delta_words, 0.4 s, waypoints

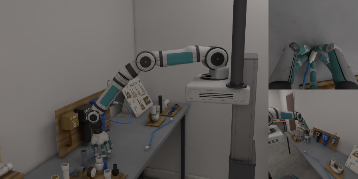R -199 693 1414, 15 98 8, 15 6 -99, 36, tips 0 -26 147, 25 -8 147, 16 21 147, -15 21 146, -24 -8 146. Base. Camera 711, -1 22 98, 100 4 0

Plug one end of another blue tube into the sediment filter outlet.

R right 1 up 1 tipaway 0 open 1t500500500i500499500m500501500r499501501l498499501 B500500500
